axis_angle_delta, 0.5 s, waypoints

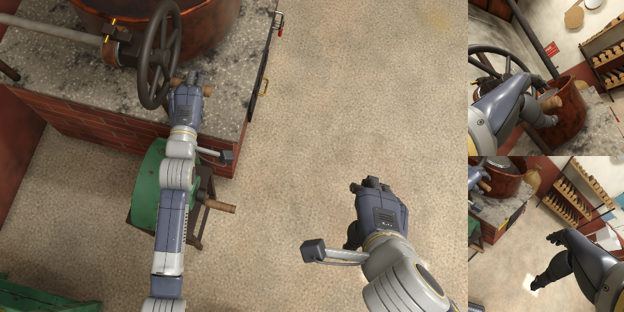R 544 -29 1241, 0 0 -100, 100 0 0, 96, tips 15 -12 123, 21 106 124, 4 106 125, -13 107 122, -28 104 102. L 802 327 1043, 74 7 -67, -66 -18 -73, 61, tips 15 -7 124, 25 -83 125, 6 -83 126, -10 -41 63, -21 -39 58. Camera 403 149 1906, 29 6 -96, 26 -97 1

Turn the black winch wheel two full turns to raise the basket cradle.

right position: 0.0 -0.1 0.0; rotation: 0.23 -0.92 0.31 0.1
left position: -6.6 -6.0 6.0; rotation: -0.04 0.87 -0.49 0.1; gripper: 6.0; thumb: 0.0 -0.2 0.0; index: 0.0 -0.1 0.0; middle: 0.0 0.0 0.0; ring: 0.0 0.0 0.3; little: 0.0 0.0 0.1
